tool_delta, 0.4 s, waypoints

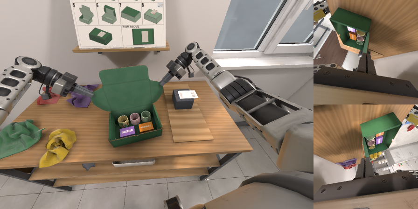R 29 328 487, -69 68 -26, 26 -11 -96, 2. L -309 327 394, 72 68 12, -26 11 96, 2. Base. Head -17 45. Camera 532, 0 71 71, 100 0 0

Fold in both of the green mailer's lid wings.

R501514501514500507498 L501487502486500493498 B500500500 E500500
